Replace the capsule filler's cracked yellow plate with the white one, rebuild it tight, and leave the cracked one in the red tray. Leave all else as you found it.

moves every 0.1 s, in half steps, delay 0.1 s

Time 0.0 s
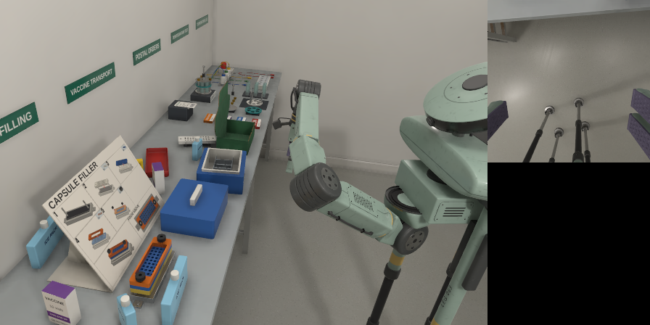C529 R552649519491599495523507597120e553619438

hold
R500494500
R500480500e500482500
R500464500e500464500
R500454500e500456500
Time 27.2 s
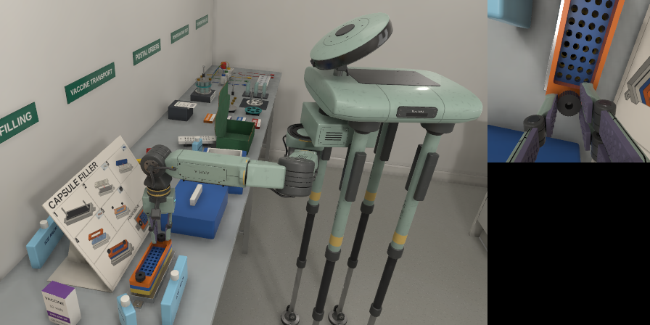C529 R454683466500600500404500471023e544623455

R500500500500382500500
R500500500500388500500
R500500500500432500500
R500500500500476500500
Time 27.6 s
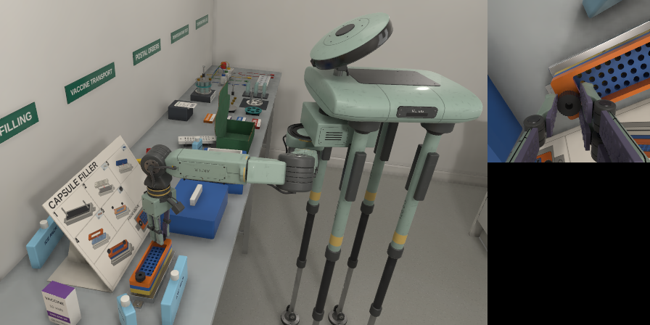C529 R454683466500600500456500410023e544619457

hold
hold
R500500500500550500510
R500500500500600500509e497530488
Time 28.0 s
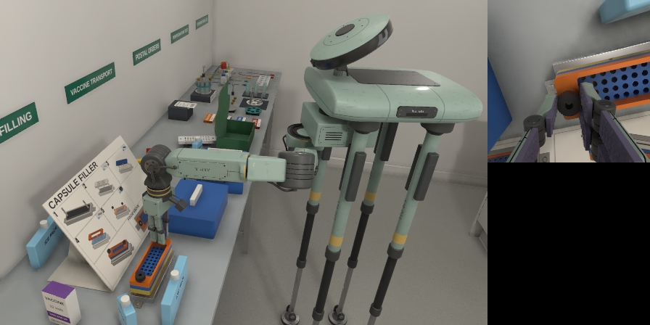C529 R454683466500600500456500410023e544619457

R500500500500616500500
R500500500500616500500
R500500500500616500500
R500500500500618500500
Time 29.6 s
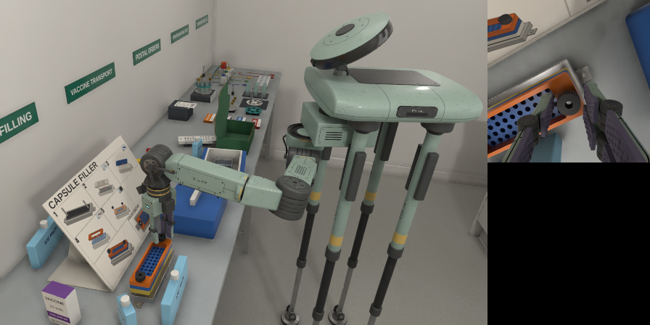C529 R454683466500600500577500564033e541639452

R500500500500620500500
R500498500500618500500
R500500500500616500500
R500502500500618500500
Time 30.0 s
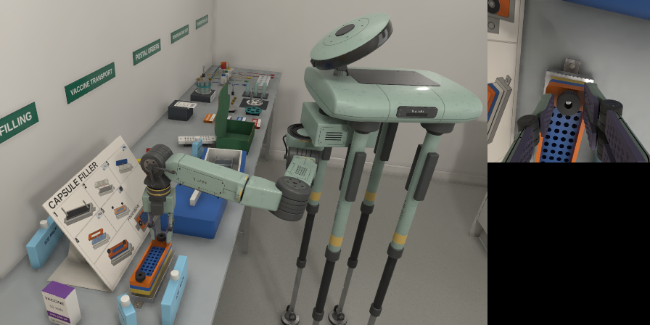C529 R454683466500600500598500480033e542639452

R500500500500620500500e502486502
R500500500500604500482e500474504
R500500498500518500500
R500500500500430500500
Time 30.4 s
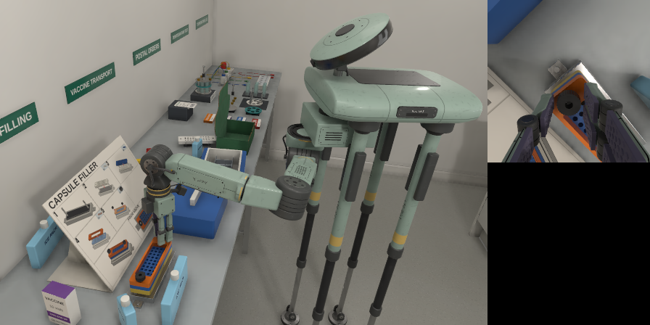C529 R454683466500600500557500418031e542636452

R500500500500388500500
R500498500500380500500
R500498500500382500500
R500498500500384500500
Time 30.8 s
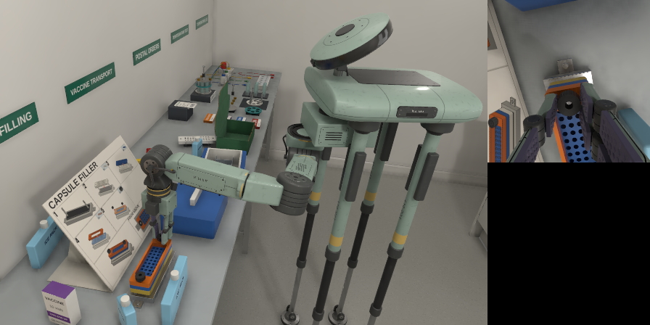C529 R454683466500600500599500486024e543632453

R500498500500382500500
R500498500500382500500
R500498500500380500500
R500500500500382500500
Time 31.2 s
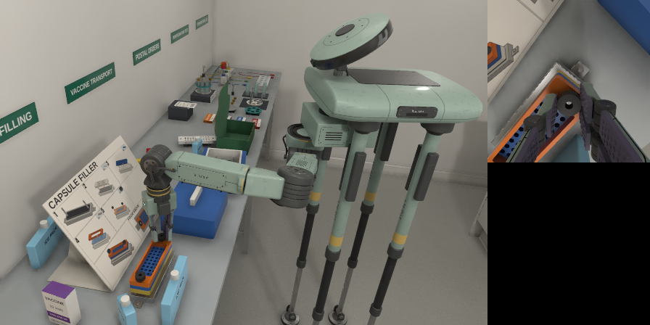C529 R454683466500600500573500568024e543627454

R500500500500382500500
R500500500500382500500
R500500500500382500500e500492502
R500498500500384500500e500500500
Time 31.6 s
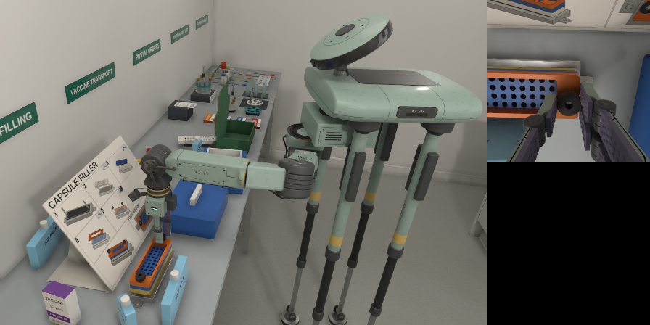C529 R454683466500600500492500600024e544623455

R500498500500384500500e500496502
R500498500500382500500e500506498
R500498500500384500500
R500498500500380500500e500494502
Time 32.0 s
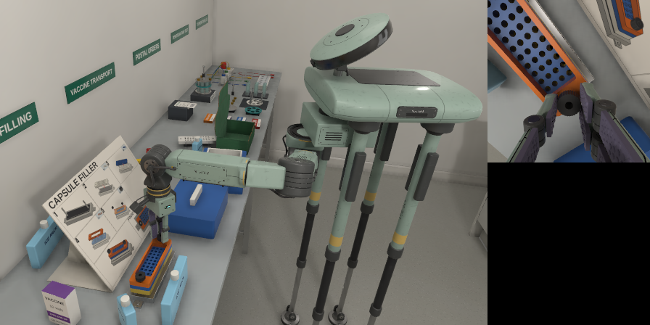C529 R454683466500600500412500548024e544623455

R500498500500380500500e500504498
R500498500500382500500
R500500500500380500500e500502500
R500500500500380500500e500508498
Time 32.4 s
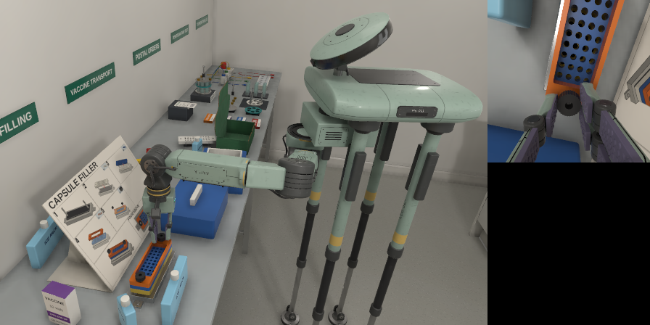C529 R454683466500600500405500470024e544623455

R500500500500384500500
R500500500498390500500
R500500500500430500500
R500500500500474500500
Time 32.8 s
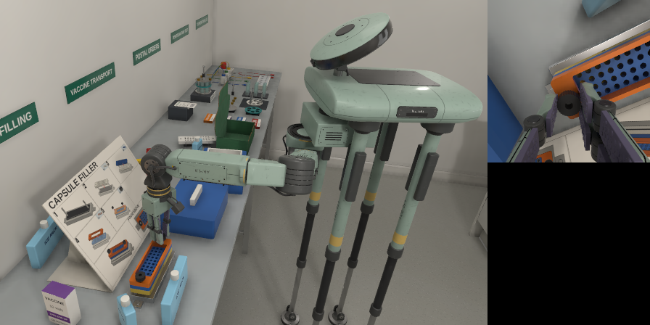C529 R454683466500600500456500410024e544620457

hold
hold
R500500500500550500510
R500500500500600500509
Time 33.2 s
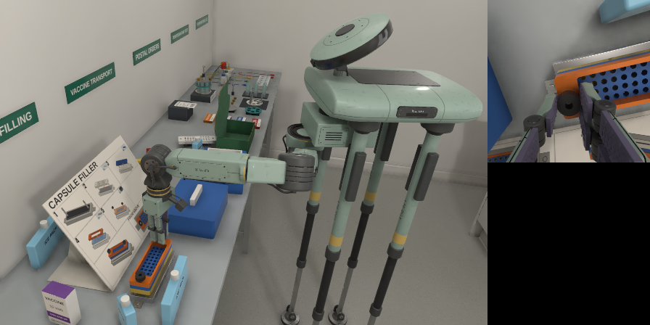C529 R454683466500600500456500410024e544621456

R500500500500618500500
R500500500500620500500e498530490
R500500500500616500500
R500500500500616500500
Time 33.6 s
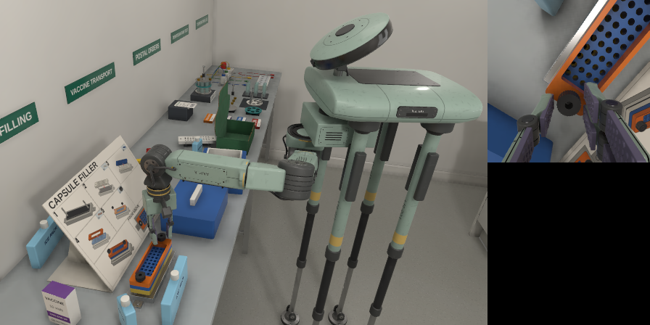C529 R454683466500600500403500478033e543627454

R500500500500616500500
R500500500500618500500
R500500500500618500500
R500500500500618500500
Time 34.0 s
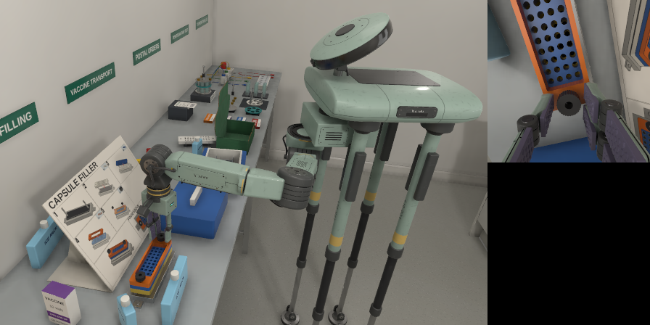C529 R454683466500600500421500561033e543631453

R500500500500618500500
R500500500500620500500
R500500500500618500500
R500500500500618500500
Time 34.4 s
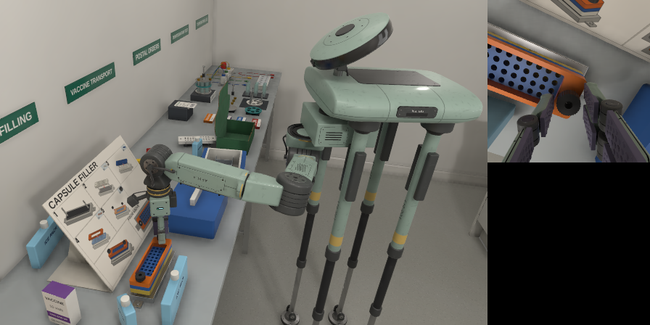C529 R454683466500600500499500600033e542635452

R500502500500618500500
R500500500500616500500e498524496
R500500500500620500500e500500500
R500500500500618500500e504486502
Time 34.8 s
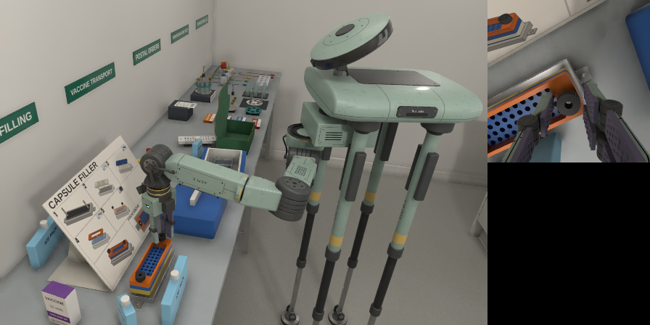C529 R454683466500600500577500564033e542638452

R500498500500618500500
R500500500500618500500
R500502500500618500500
R500500500500616500500e500496500
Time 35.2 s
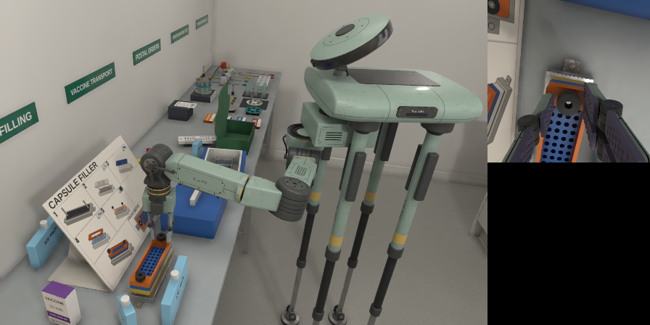C529 R454683466500600500598500479033e542639452

R500500500500618500500e502484502
R500500498500604500482
R500500500500520500500
R500500500500430500500
